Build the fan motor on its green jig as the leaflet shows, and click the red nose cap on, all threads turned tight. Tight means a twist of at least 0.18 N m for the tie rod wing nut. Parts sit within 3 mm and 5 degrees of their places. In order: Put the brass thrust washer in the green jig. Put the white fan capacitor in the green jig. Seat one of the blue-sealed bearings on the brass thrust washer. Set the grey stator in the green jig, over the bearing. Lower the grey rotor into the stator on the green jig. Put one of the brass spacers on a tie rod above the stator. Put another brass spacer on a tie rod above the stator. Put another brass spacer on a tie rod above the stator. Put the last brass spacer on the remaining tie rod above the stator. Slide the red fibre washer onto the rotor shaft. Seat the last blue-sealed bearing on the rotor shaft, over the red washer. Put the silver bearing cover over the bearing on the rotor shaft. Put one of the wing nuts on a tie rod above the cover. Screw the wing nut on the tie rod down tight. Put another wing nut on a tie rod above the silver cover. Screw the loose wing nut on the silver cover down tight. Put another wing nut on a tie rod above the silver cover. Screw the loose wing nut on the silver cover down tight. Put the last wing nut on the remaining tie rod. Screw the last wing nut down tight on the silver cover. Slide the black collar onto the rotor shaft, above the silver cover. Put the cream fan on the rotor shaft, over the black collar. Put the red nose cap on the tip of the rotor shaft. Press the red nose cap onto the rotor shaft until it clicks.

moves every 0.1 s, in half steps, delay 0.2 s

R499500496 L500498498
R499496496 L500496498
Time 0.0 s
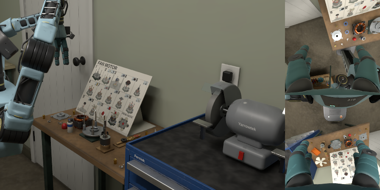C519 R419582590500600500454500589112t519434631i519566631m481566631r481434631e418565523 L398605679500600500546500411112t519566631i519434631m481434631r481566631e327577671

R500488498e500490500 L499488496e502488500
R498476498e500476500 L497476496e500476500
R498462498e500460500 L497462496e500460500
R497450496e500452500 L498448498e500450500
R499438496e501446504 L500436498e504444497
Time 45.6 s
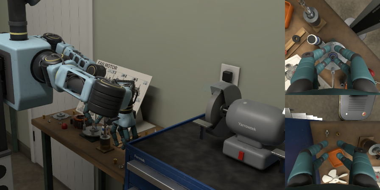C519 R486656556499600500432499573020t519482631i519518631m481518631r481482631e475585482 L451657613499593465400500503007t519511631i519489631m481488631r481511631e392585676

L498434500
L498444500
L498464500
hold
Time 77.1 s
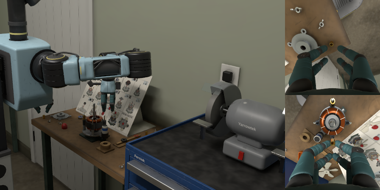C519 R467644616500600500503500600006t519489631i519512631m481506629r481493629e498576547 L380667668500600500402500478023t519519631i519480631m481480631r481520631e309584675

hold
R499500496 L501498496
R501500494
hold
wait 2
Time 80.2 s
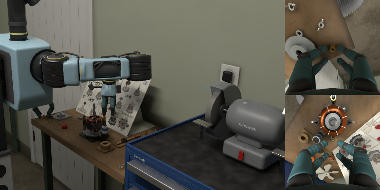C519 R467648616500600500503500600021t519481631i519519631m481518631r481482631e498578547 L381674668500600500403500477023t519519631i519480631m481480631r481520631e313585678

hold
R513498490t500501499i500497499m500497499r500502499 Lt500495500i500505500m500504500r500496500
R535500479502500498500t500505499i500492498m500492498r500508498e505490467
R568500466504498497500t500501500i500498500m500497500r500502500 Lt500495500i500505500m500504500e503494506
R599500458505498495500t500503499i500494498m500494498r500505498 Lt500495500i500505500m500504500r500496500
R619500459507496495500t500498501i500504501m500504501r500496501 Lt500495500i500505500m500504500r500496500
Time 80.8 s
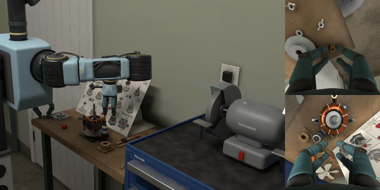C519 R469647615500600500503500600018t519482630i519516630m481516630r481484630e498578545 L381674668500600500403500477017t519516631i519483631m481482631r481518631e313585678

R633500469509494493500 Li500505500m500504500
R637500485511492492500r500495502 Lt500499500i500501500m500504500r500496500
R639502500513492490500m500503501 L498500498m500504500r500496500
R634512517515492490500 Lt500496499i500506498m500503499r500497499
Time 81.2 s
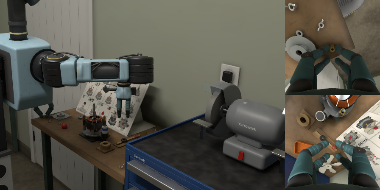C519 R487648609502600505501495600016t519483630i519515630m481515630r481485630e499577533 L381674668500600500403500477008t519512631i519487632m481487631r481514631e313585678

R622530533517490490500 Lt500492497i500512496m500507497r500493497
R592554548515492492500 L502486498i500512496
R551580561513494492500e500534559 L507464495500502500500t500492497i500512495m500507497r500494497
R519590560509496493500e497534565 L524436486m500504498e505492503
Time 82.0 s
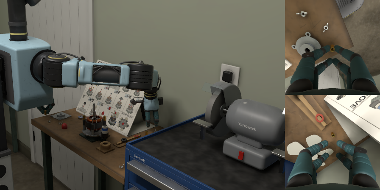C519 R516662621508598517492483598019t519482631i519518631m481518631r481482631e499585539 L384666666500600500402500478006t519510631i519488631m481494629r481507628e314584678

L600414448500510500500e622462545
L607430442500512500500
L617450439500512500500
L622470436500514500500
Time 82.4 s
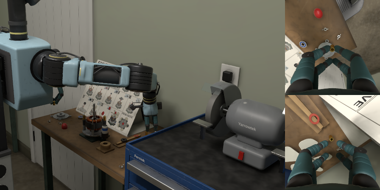C519 R516667622509598518492483598019t519482631i519518631m481518631r481482631e499587541 L398650659500600500401500483006t519510631i519488631m481494629r481507629e329579686

L626484436498514498500
L626494434498514498500e657494482
L626498434498514498500e645494471
L626500434500514498500
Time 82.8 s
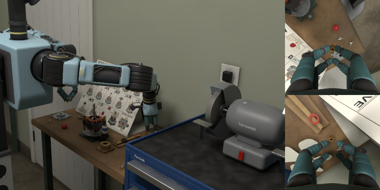C519 R515667622509598518492482598019t519482631i519518631m481518631r481482631e499587541 L418644650499600501400499491006t519510631i519488631m481494629r481507629e355575689

L624500436499514496500
L613498442499512496500
L592500451499510496500
L564500465
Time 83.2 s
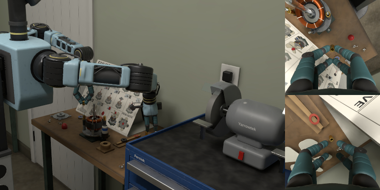C519 R515667622509598518492482598019t519482631i519518631m481518631r481482631e499587541 L439644640499600500400499499006t519510631i519488631m481494629r481507629e378575683

L534500481
L513500492500502498500
hold
hold
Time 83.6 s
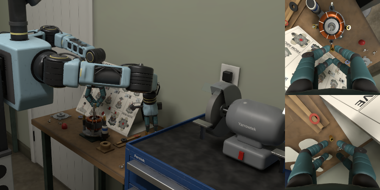C519 R516668622509598518492482598019t519482631i519518631m481518631r481482631e499587541 L451644633499600500400499503006t519510631i519488631m481494629r481507629e390576677

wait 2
L498498500
R496498501 L496498503
R494498503
hold
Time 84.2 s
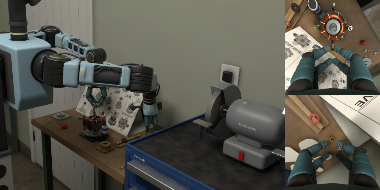C519 R516667622509598518492482598019t519482631i519518631m481518631r481482631e499587541 L452644633500600500400500503006t519510631i519488631m481494629r481507629e390576677

hold
hold
hold
L496506499500500498500
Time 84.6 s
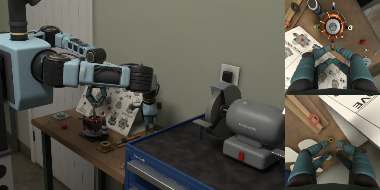C519 R515667623509598518492482598019t519482631i519518631m481518631r481482631e499587541 L452644633500600500400500503006t519510631i519488631m481494629r481507629e390576677

L495514497
L495520497
L496522499500500498500
L496526499
L496530501e502512500
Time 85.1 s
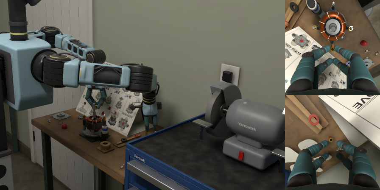C519 R515667623509598518492482598019t519482631i519518631m481518631r481482631e499587541 L452646633500600500400500503006t519510631i519488631m481494629r481507629e390577677

L498534500e504514499
R498498498 L498534500e504512497
L498526498
hold
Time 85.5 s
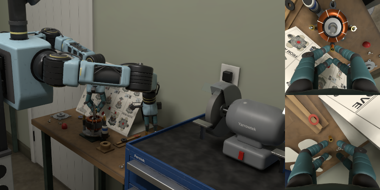C519 R515667623509598518492482598019t519482631i519518631m481518631r481482631e498587541 L451651633501600500400501503006t519510631i519488631m481494629r481507629e390579677

hold
hold
L498500500
hold
R498498500
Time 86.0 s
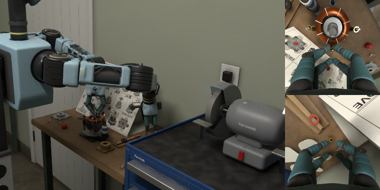C519 R515667622509598518492482598019t519482631i519518631m481518631r481482631e499587541 L451654633501600500400501503006t519510631i519488631m481494629r481507629e391580677

R498500500 Lt500494498i500509497m500503499r500497499
R498514500500498500500 L498498500t500498499i500503499m500501500r500499500
R498528500 L498496500t500501500i500499500m500499500r500501500
R498534498502498500500 Lt500503500i500497500m500497500r500503500
R498530498 L498492500t500505500i500495500m500495500r500505500
R498520498 L498484498t500508499i500493499m500492501r500508501
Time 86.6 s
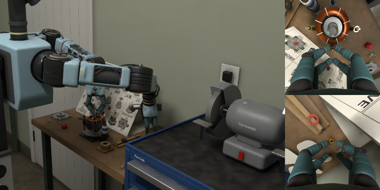C519 R515671623508598519491482598019t519482631i519518631m481518631r481482631e498589542 L452654633501600500400501503010t519512632i519486632m481493629r481508629e391580677

L496472499t500506500i500496500m500492502r500508502
L496466499t500503500m500493502
L496468499r500504501
L498478498
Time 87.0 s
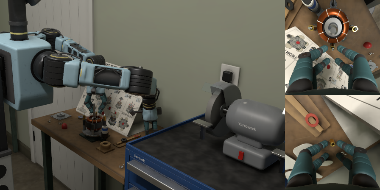C519 R515674622509598519491482598019t519482631i519518631m481518631r481482631e498590542 L452651633501600500400501503021t519519631i519481631m481486630r481515630e390579677

L498488500i500500499m500498500
L498494500
hold
hold
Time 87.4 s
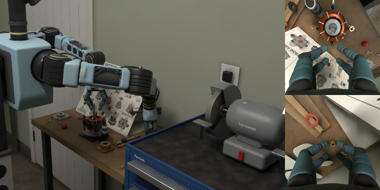C519 R515674622509598519491481598019t519482631i519518631m481518631r481482631e498590542 L451648633501600500400501503021t519519631i519481631m481482631r481518631e390578677

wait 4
L498500498
hold
hold
Rt500505500i500496500m500495500r500505500 L483484521500514500500t500497499i500503499m500503499r500497499
L466468545500530500500t500494498i500508498m500508498r500492498
Ri500496500m500495500r500505500 L446462576500550500500t500498500i500502500m500502500r500498500
Rt500505500i500496500m500495500r500505500 L429468599500564500500t500501501i500499501m500499501r500502501e405482546
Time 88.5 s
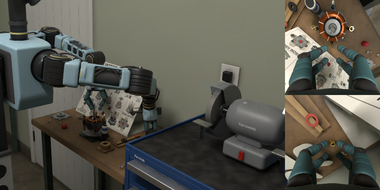C519 R515674622509598519491481598018t519483631i519517631m481517631r481483631e498590542 L451647633501600500400501505021t519519631i519482631m481482631r481518631e390577677

Ri500496500r500504500 L421486612500574502500e391492546
Rt500501500i500499500m500499500r500501500 L418506617502576502500e388498538
Rt500502499i500495498m500496498r500504498 L424542608502570502500
Rt500505497i500490496m500491496r500509496 L434576592502562502500m500499500
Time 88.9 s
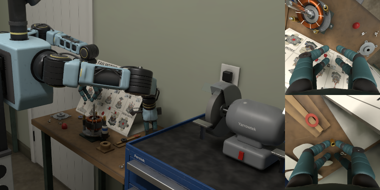C519 R515674622509598519491481598009t519488631i519514631m481511631r481489631e498590542 L442642647501600499407502536017t519517631i519484631m481484631r481516631e375575685

Rt500506497 L449606570502546502500
R500494498t500507497i500490496m500493497r500507497 L464620547502532502500
R499472494500502500500t500506498 L478612527502520502500
R498444486500506500500 L486594514
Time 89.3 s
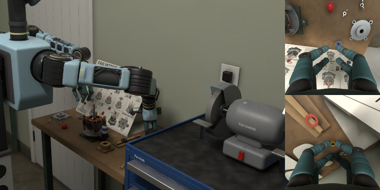C519 R515673623509598519491481598007t519489630i519512631m481506629r481493629e498590542 L431652663501600499425501567018t519517631i519483631m481483631r481517631e360579689

R497412468500516500500 L493560505502506500500e510522497
R495392450500528500500t500505498i500492497m500496498r500504498 Le506506499
R483382436500542500500t500506498i500491497m500495498r500505498
R466384428500554500500e498452428
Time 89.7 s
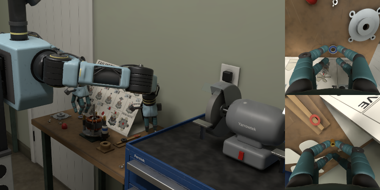C519 R515667621509598519494481598007t519489631i519512630m481506629r481494629e499587538 L428668667500600500432500573018t519517631i519483631m481483631r481517631e360586689

R434406431498572500500e495458438
R406432435498586502500e495468462
R381462442498598502500e497482482
R369482448498602502500e501492504
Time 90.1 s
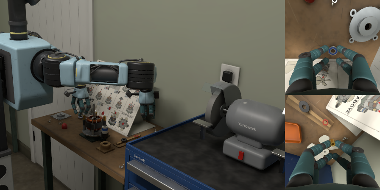C519 R511648610515598516521481596007t519489631i519512631m481506629r481494629e499579526 L428669667500600500432500573018t519517631i519483631m481483631r481517631e360585689

R362494451498604500500e504496526
R358498455500604500500
R356498466500600500500
R354498478500594502500
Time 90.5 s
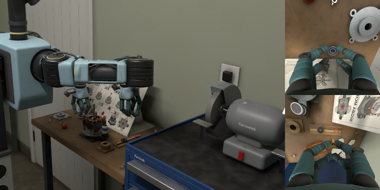C519 R491644601520598506568481571007t519489631i519512631m481506629r481494629e499577525 L428669667500600500432500573018t519517631i519483631m481483631r481517631e360585689

R354500496500584502500
R360502510498574502500 L498500500
R379500519498558500500e483508620
R404500522498542500500e481508598
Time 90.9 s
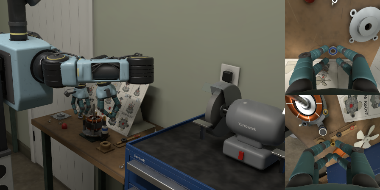C519 R468643597521598496595481526007t519489631i519512631m481506629r481494629e499578537 L428669667500600501432500573018t519517631i519483631m481483631r481517631e360585689

R437498515500524502500e483504563
R467500507500512502500e490502532
R488500500t500504498i500494497m500498499r500502499
Rt500502499i500496498m500499500r500501500
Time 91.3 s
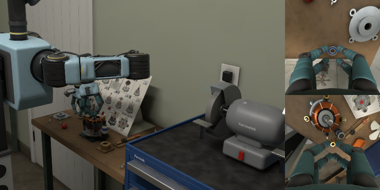C519 R451643600519598489598481499007t519489631i519512631m481506629r481494629e496579555 L428670668500600500432500573018t519517631i519483631m481483631r481517631e360585689

hold
Rm500499500r500501500
hold
hold
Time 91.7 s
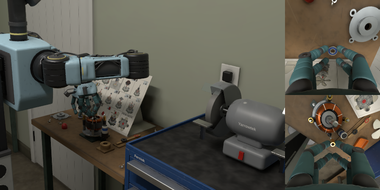C519 R450643600518598489598482498008t519489631i519513630m481507630r481493630e496579555 L428669667500600500432500573018t519517631i519483631m481483631r481517631e360586689

R502500498 L500498498
hold
hold
hold
hold
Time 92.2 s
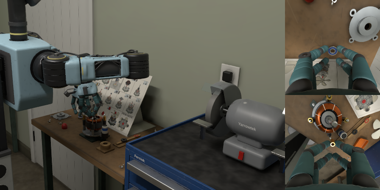C519 R450643600518598489598482498008t519488631i519512630m481507630r481493630e496579555 L428669667500600500432500573018t519517631i519483631m481483631r481517631e360586689

R498506500502500512500
R498512500503500522500
R500518500503500522500
R500522498502500516500
R500526498
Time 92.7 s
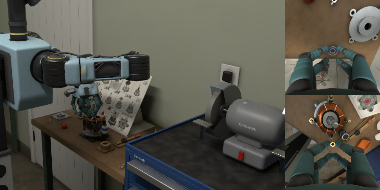C519 R450645601510599490599490497008t519488631i519512630m481507630r481493630e497581551 L428669667500600500432500573018t519517631i519483631m481483631r481517631e360586689

R498530498
R498534498
R498536498
R500526498
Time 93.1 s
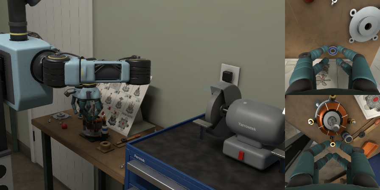C519 R450649601506599490600494497008t519488631i519512630m481507630r481493630e497583550 L428669667500600500432500573018t519517631i519483631m481483631r481517631e360586689

R500514498500500500500
hold
hold
hold
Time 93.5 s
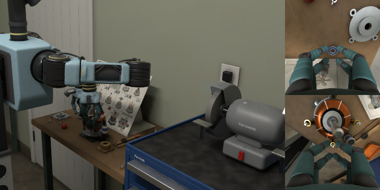C519 R450653601506599490600494497008t519488631i519513630m481507630r481493630e497585550 L428669667500600500432500573018t519517631i519483631m481483631r481517631e360586689

Ri500496499r500501499
Rt500495502i500504502m500507503r500493503
Rt500481504i500522505m500525506r500475506
Rt500459504i500534505m500544505r500459506
Rt500458500i500548499m500546501r500456501
Rt500466497i500538496m500538496r500465497
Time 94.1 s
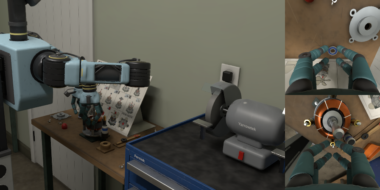C519 R450653601506599490600494497028t519478634i519522634m481519634r481481634e497585550 L428669667500600500432500573018t519517631i519483631m481483631r481517631e360586689

Rt500480496m500525495r500474495
Rt500490497
hold
Rt500504499i500495499m500496499r500503498
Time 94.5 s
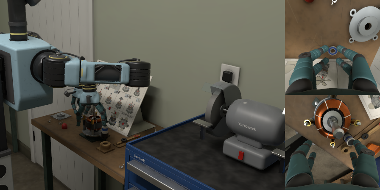C519 R450653601506599490600494497107t518439633i519562633m481560633r481443634e497585550 L428669667500600500432500573018t519517631i519483631m481483631r481517631e360586689

R500488498t500511500i500489500m500489499r500511499
R500474498t500512500i500488500
R502462500500498500500t500511500i500489500m500490500r500511500
R506458499t500511500i500489500m500489500r500511500
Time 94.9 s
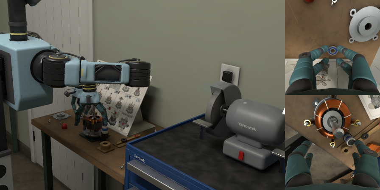C519 R450653601506599490600494497105t518440631i519561631m481561632r481439632e497585550 L428669667500600500432500573018t519517631i519483631m481483631r481517631e360586689

R514456500498494500500t500511495i500489497m500488498r500511497
R524458501498490500500t500511490i500489492m500489494r500511492
R537462505498484502500t500516483i500487486m500488487r500513486
R549470505496478503500t500515484i500484483m500484482r500516483
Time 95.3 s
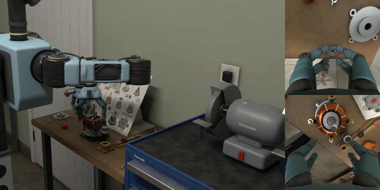C519 R451647601506599490600494499077t519454631i519547631m481548631r481453631e497582549 L428669667500600500432500573018t519517631i519483631m481483631r481517631e360586689

R564480507496472501500t500512488i500487486m500486485r500513486e506482471
R572488508494470501500t500509493i500490490m500489489r500510490
R578494509496468501500t500508497i500492494m500491494r500509494
R578496509494466501500t500508498i500492496m500492496r500508496
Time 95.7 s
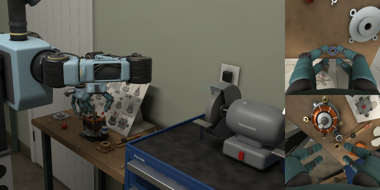C519 R458641602506599489599495510042t519472613i519530615m481531616r481469615e498580545 L428669667500600500432500573018t519517631i519483631m481483631r481517631e360585689

R578498509496466501500i500492498m500492498r500508498
R578498509494466501500t500508496i500493495m500493495r500507495
R580498509496466499500t500501500i500497500m500497500r500503500
R580500509494466499500t500506497i500491495m500490495r500509495 L500498498
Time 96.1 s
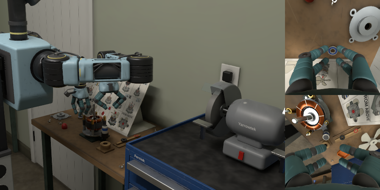C519 R473641604507599487595497531022t519482609i519520609m481520609r481480609e499578541 L428669667500600500432500573018t519517631i519483631m481483631r481517631e360585689

R578504509496466499500t500497502i500500502m500500502r500500502
R576510509496468499500m500501501
R574518508496468499500
R570524508496470499500i500502501e499504508
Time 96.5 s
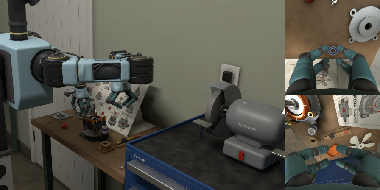C519 R485641606509599486589498546013t519486607i519514607m481514607r481486606e499578540 L428669667500600500432500573018t519517631i519483631m481483631r481517631e360585689

R557540506496474499500e499508510
R545554506498480498500 L498500498
R533566503498484498500
R527570502500488498500
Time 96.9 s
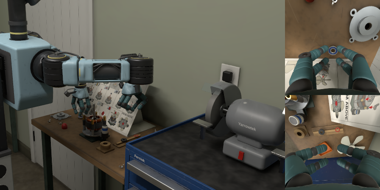C519 R497646607512598485579500562020t519482609i519518609m481518609r481482609e499580541 L428669667500600501432500573018t519517631i519483631m481483631r481517631e360585689

R518572499500492498500
R512572500500494498500
R506566499
R502558500
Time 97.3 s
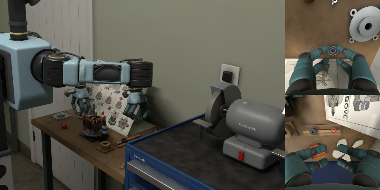C519 R502656608513598485575501567020t519482609i519518609m481518609r481482609e499584542 L428669667500600500432500573018t519517631i519483631m481483631r481517631e360585689

R500548500
R500540498
R500526498
hold
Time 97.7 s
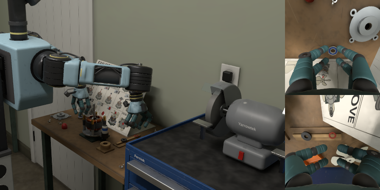C519 R503667608514598484574500568020t519482609i519518609m481518609r481482609e498589544 L428669667500600500432500573018t519517631i519483631m481483631r481517631e360585689

hold
hold
hold
R496514501e499498506
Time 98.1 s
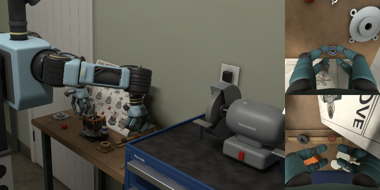C519 R503670608514598485574500568020t519482609i519518609m481518609r481482609e498590544 L428669667500600500432500573018t519517631i519483631m481483631r481517631e360585689

R494530501502498500500
R496536501
R496532501
R498522498
hold
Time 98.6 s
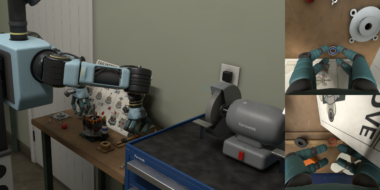C519 R502674608514598485573500568020t519482609i519518609m481518609r481482609e497591545 L428669667500600500432500573018t519517631i519483631m481483631r481517631e360585689

hold
hold
hold
Rt500505500i500495500m500495500r500505500
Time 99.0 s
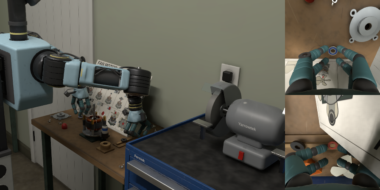C519 R502676608514598486573500568019t519482609i519518609m481518609r481482609e497592546 L428669667500600501432500573018t519517631i519483631m481483631r481517631e360585689

hold
Rr500505500
Rt500500501i500499500m500499500r500501499
Rt500501500i500497499m500497499r500503498
Rt500502499i500496498m500497498r500503497
